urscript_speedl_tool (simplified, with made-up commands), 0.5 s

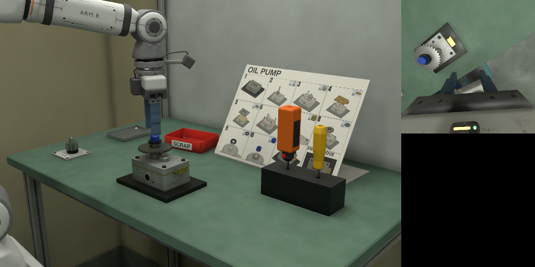R -114 293 1049, 0 100 -1, 30 -1 -95, 53. Camera 491, -1 29 96, 100 2 0

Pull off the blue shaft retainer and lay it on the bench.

speedl(in_tool([0.041, -0.207, 0.032, 0.00, 0.00, 0.48]), a=5)
rq_move(172)
